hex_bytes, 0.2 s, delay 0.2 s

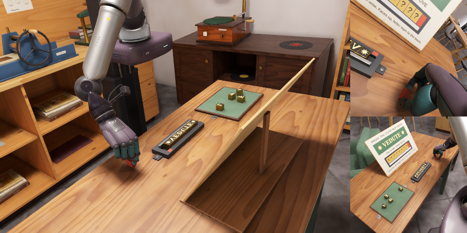R -175 495 658, 0 100 0, 74 0 -68, 10, tips 15 28 124, 15 63 125, 6 44 66, -10 41 58, -21 40 53. Base. Camera 528, -4 48 87, 100 9 0

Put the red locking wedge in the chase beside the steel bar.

9FB8997ED7FB801778FFF800800800800800800800800800800800800800800800800800800
